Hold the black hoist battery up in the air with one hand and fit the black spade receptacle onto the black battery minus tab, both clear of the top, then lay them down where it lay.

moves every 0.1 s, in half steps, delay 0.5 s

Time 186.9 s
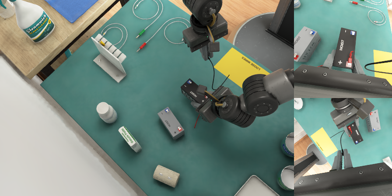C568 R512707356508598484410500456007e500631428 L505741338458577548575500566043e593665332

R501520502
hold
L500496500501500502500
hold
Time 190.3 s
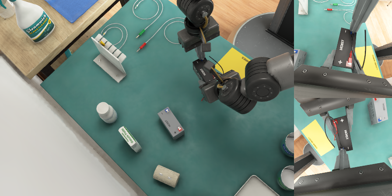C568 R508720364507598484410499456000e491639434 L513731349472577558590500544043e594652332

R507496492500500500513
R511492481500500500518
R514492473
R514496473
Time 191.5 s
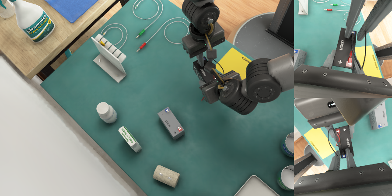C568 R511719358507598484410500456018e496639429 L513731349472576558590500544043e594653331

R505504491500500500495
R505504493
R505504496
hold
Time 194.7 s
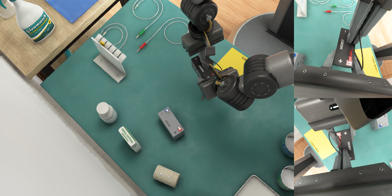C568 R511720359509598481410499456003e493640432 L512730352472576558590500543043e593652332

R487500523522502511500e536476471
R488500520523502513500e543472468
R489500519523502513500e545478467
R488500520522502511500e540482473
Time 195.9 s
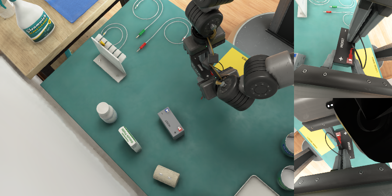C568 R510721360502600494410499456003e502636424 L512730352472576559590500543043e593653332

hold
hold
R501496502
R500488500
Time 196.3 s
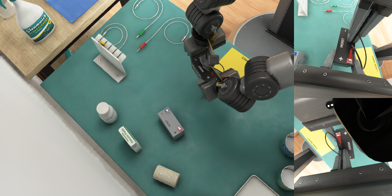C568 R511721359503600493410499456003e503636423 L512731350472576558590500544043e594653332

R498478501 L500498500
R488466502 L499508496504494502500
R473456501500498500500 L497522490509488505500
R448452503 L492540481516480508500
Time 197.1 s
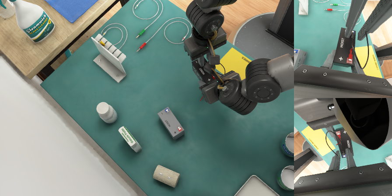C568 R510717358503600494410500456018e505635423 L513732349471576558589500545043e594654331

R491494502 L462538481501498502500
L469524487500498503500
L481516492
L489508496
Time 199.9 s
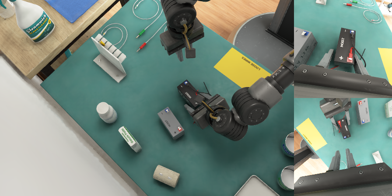C568 R495708358503600494411500454018e506631424 L501751338457568560581499558058e583685347

L522476515504448505500e634524418
L522484524502440506511e634556437
L517484528501432507500e617566461
L515488532501424507507e593562479
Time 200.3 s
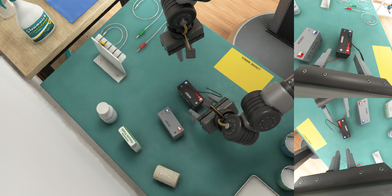C568 R495708358503600494411500454018e506631424 L506743332455567559579499561072e590674336

L507492535501422507500
L499498537502422509503
L487506538499422508500
L483512539499422508503
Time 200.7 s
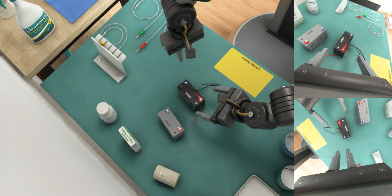C568 R495708358503600494411500454018e506631424 L511738333436565542554499584095e616676320

L482512538498426507500e416550555
L485510535497434505500
L488506527495450504500
L494506518497466502500
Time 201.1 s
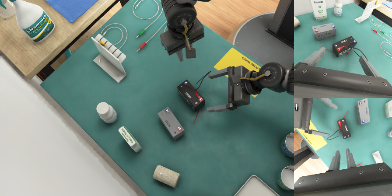C568 R495708358503600494411500454018e506631424 L513736340421561503504500600105e627687318

L499504508
hold
hold
hold
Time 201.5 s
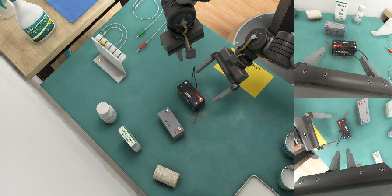C568 R495708358503600494411500454018e506631424 L510738347427557463454499589108e613698328

hold
L498500501
hold
L497502500
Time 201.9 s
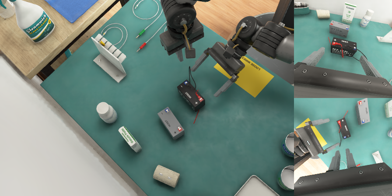C568 R495708358503600494411500454018e506631424 L509739349433556452441500581108e608704335

hold
L498500501
hold
hold
hold
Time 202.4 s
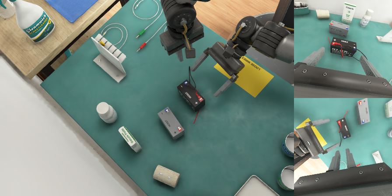C568 R495708358503600494411500454018e506631424 L509739349433556452442500581108e608704335

L493508495500498500500
L483516488
L472528481500498500500
L467534475
L467534475e476470502
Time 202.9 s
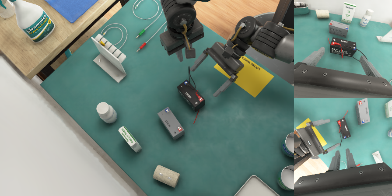C568 R495708358503600494411500454018e506631424 L509739349433556452442500581108e607704335

L470528478
L478520485500500500500
L486514488
hold
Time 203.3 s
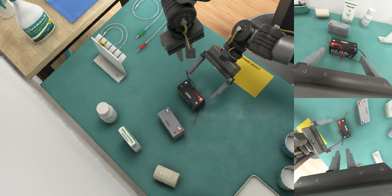C568 R495708358503600494411500454018e506631424 L506742347433556451441500581108e605701334

L499502498
L500500500
L500500500500500500460
L500500500500500500460
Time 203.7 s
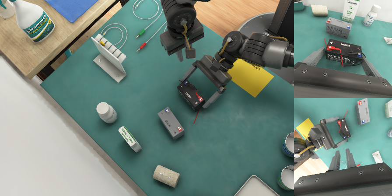C568 R495708358503600494411500454018e506631424 L500748343433556450440500580108e601696335

L500498500500500500460
L500498500500500500460
L500500500500500500490
L500500500500500500490
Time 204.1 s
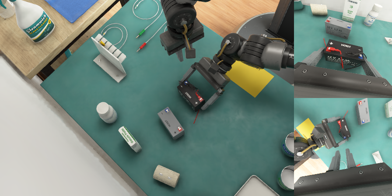C568 R495708358503600494411500454018e506631424 L499749342433556451440500580108e600696335

L500500500500500500490
hold
hold
hold
hold
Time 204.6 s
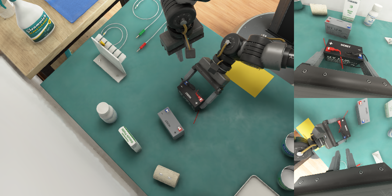C568 R495708358503600494411500454018e506631424 L499749342433556451441500580097e600696335

hold
hold
L503500500
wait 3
L502492499
L503480500
R506504495502498499500 L505458503500502500500
R514508492502496499503 L510440510498506501500e512490486
R526516484500496497500 L517426515500512503500e518486481
R532524479502496496504 L521424517500514503500e521488481
R529528479502496496500 L517438515500512500500
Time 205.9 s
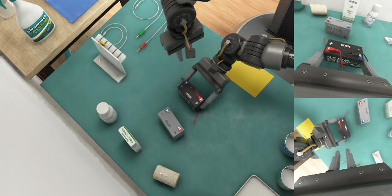C568 R495708358503600494411500454018e506631424 L499749342433556451441500581097e601696335

R523528481500496497500 L513458510498508501500
R513524490 L505478506498504501500
R505516496
R501508502500500500500 L500494503
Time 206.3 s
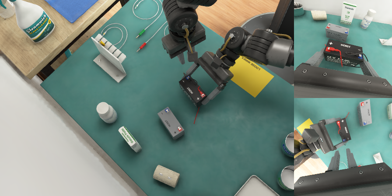C568 R497710356504600494412501452021e508633421 L501739343432556454444500583097e603695333

R501502502
hold
hold
hold
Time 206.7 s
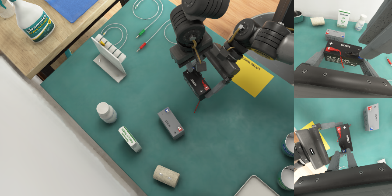C568 R502716353507600496414504450022e512637417 L504731345429556458450500586097e606695331

hold
hold
R502498503 L501494502
hold
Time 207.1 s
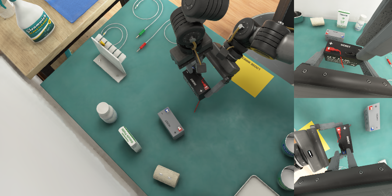C568 R502717353507600496414504450022e512638417 L503730346429556458450500586097e605695331

hold
R501498502
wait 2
R502506499
R502514499
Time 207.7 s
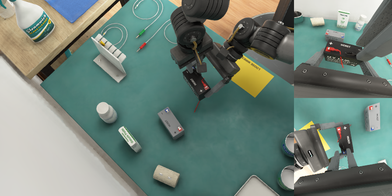C568 R502717353507600496414504450022e512638417 L503730345429556458450500586097e605695331

R503520498
R503522495500500500495
R504518492
R506512488500498500491
R507506489
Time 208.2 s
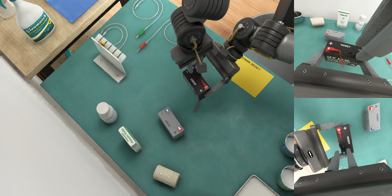C568 R503717353507600496414504450022e512638417 L503730346429556458450500586097e605695331

R507504492
hold
hold
hold
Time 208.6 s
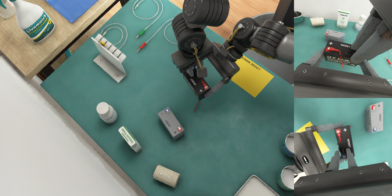C568 R503722351507600496414504450014e513641415 L503730346429556458450500586097e605695331

R500498500500500500487
hold
hold
R501500502
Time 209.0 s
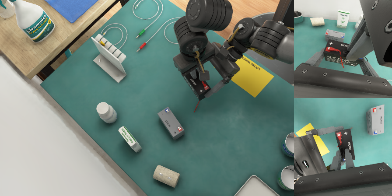C568 R504723350507600496414504449013e516643413 L503730346429556458450500586097e605695331

hold
hold
hold
hold
R499500506
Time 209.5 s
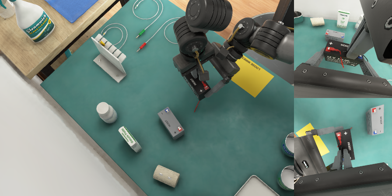C568 R504722350507600496414504449004e516643413 L503730346429556458450500586097e605695331

R495500509
R491500515501502502500
R488500520 L502496499500500503500
R486500524
R483502527504500502500
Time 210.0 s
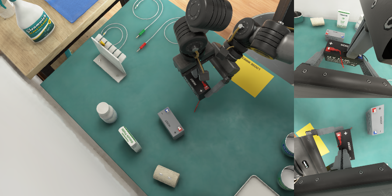C568 R504722350507600496414504449003e516643413 L503730346429556458450500586097e605695331

R478502530 L508496488
R475502533507502505500
R477502532
R477504532508502507500e492492506
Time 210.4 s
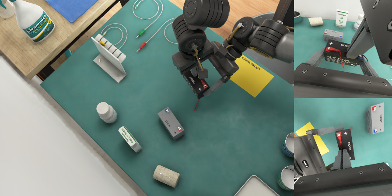C568 R503722351507600495414504449003e513642415 L503730347428556459451500587097e605695332

R477504529e498488504
Re501492502
hold
hold
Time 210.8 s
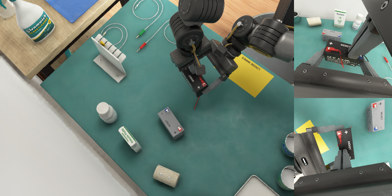C568 R502722353508600494414504449003e509641418 L502730349427556460452501588097e604695332

hold
R484502515508502507500
R489502506
R498502494507502505500
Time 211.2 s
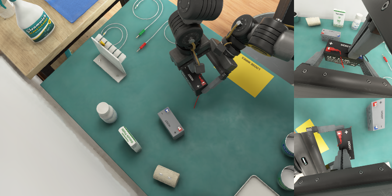C568 R502722354509599494414504449003e508640419 L502730349427556460453501588097e604695332

R504500486502502503500
R509500483
R510498484
R508498491
R508498494497498500500
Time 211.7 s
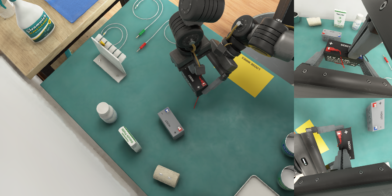C568 R502722353508600495414504449003e509640418 L502730348428556460452501588097e604695332

R505498496
hold
R503498498499500498500
hold
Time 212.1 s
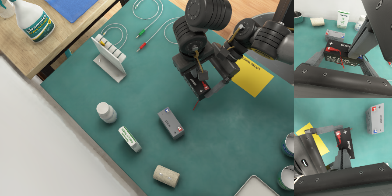C568 R504722350507600496413504450003e516642414 L503730345428556458450500586097e606695331

hold
R501498502
R499500506499500498512
hold
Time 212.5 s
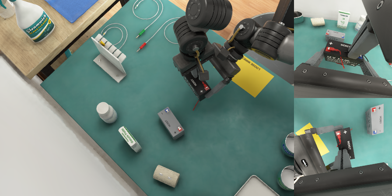C568 R504722350507600496414504449003e516642414 L503730345428556458449500586097e606695331

R500498503500500500500
hold
hold
R501492502
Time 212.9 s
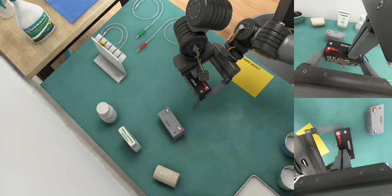C568 R504722350507600496414504450003e516642414 L504730345428556458450500586097e606695331

R498484507
R491476517493500498500
R484476531486500496506
R473482550477500490500
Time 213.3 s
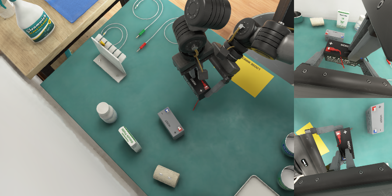C568 R503722350507600496414504450015e515642414 L503730346428556459450500587097e606695331

R469494561468500485508
R469510561462500482500
R477524554461500480500
R489538537468500482500
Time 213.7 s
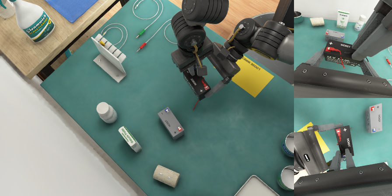C568 R502719352508599493414503450015e512640417 L504730345428556459450500587097e606695331

R499544518476502486500
R508548497485500491500e483548524
R513546484492500493500e496534501
R513538484
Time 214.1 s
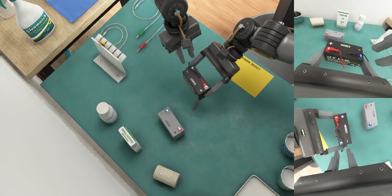C568 R496719363517594472414500449023e486640440 L503730346428556459450500587097e606695331

R510526490499500498500
R505512496 L501494502
hold
hold
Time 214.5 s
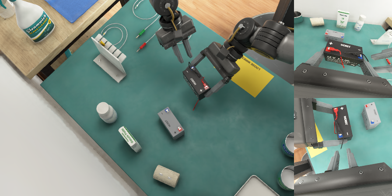C568 R496728366525587458414500449023e475652456 L503730346428556458450500587097e606695331

hold
hold
R500498500500500500477
L501496502
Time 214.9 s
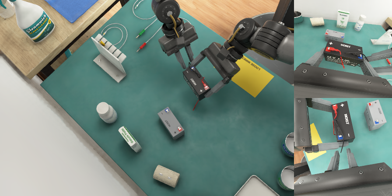C568 R498733364526587457414501449023e475656454 L503730346428556459450500587097e606695331

hold
hold
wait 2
R505498503498492501500
R510498510498478501500
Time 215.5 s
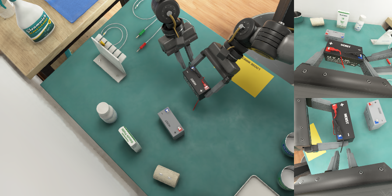C568 R497733364526587457414501449016e475656454 L503730346428556459450500587097e606695331

R513502513498462501500 L502500499500496500500
R512508511500450500500 L502508496500492500500
R505520503500446500500 L503522490500484500500e490510513
R495532491500448500500 L503536485498474501500e483516521
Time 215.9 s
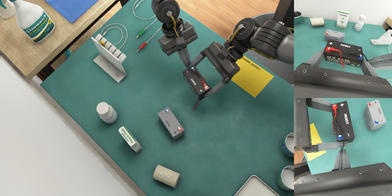C568 R497733364526587457414501449000e475656454 L503730346428556459450500587097e606695331

R485542481500456500500 L504544479500468503500e481520528
R481548477500464500500 L501548479500470500500
R479546473500474500500 L497544477500476500500
R480542475500484500500 L489538480498486501500
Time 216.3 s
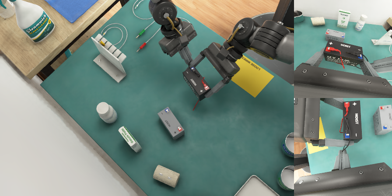C568 R499734366535586464428500431000e477655452 L503731345429556457448500585097e605696332

R481534479 L488530482498492501500
R486528486 L489522486
R491520492 L494516492
R496514495 L498508497
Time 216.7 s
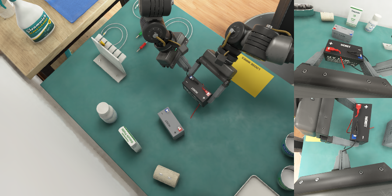C568 R497741362545586476453500412000e485658438 L504740341439556444433500574097e602700337

L500502500
R500502500
L500500500
hold
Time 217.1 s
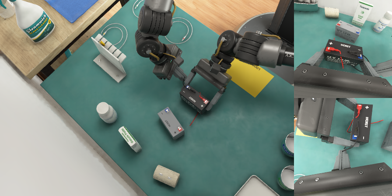C568 R493749358547586480460500408000e494665428 L501748337443556440427500569097e598699339

hold
R498492504501498502500
R498484507501498504500
R497474512
